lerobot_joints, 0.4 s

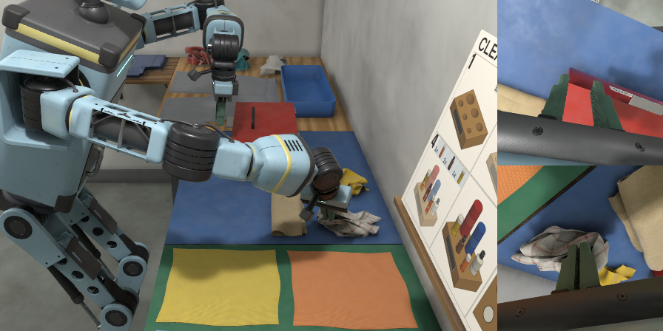R joints 106 27 -105 55 -65 51 -48, 671 -181 56, 19 41 -89, -91 40 -1, 3. L joints 123 33 -97 119 -79 84 -88, 385 104 198, -10 -2 -100, -13 99 -1, 29. Torso joints 434. Base. Camera 473 -1208 769, 0 87 -48, 100 0 0
{"right_j1.pos": 105.7, "right_j2.pos": 27.2, "right_j3.pos": -104.7, "right_j4.pos": 55.3, "right_j5.pos": -64.6, "right_j6.pos": 50.9, "right_j7.pos": -48.4, "right_grip.pos": 2, "left_j1.pos": 122.9, "left_j2.pos": 33.3, "left_j3.pos": -97.5, "left_j4.pos": 118.8, "left_j5.pos": -78.6, "left_j6.pos": 83.8, "left_j7.pos": -88.4, "left_grip.pos": 26, "t1.pos": 434.0, "forward.pos": 0.0, "left.pos": 0.0, "turn_left.pos": 0.0}

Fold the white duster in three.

{"right_j1.pos": 111.5, "right_j2.pos": 25.4, "right_j3.pos": -104.2, "right_j4.pos": 55.2, "right_j5.pos": -64.7, "right_j6.pos": 60.4, "right_j7.pos": -51.6, "right_grip.pos": 0, "left_j1.pos": 122.1, "left_j2.pos": 34.1, "left_j3.pos": -97.2, "left_j4.pos": 114.1, "left_j5.pos": -72.0, "left_j6.pos": 82.1, "left_j7.pos": -80.6, "left_grip.pos": 26, "t1.pos": 433.9, "forward.pos": 0.1, "left.pos": 0.1, "turn_left.pos": 0.0}
